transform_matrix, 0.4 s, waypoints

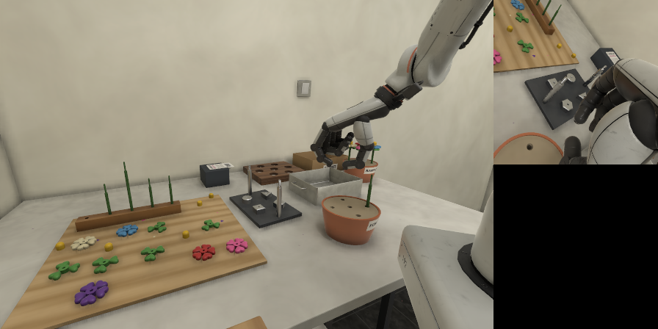R 293 -339 185, 7 -2 -100, 98 -16 7, 9, tips 25 45 155, 25 89 157, 9 61 105, -14 57 94, -31 55 85. Base. Camera 290 298 365, 37 -89 -27, -92 -38 -1
matrix: 0.161 0.985 0.070 0.293 0.987 -0.160 -0.022 -0.339 -0.011 0.072 -0.997 0.185; gripper: 0.009; thumb: 0.025 0.045 0.155; index: 0.025 0.089 0.157; middle: 0.009 0.061 0.105; ring: -0.014 0.057 0.094; little: -0.031 0.055 0.085
base: 0.000 0.000 0.000

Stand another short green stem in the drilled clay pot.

matrix: 0.040 0.996 0.083 0.438 0.999 -0.039 -0.013 -0.313 -0.010 0.084 -0.996 0.185; middle: 0.009 0.062 0.105; ring: -0.014 0.058 0.093; little: -0.030 0.055 0.085
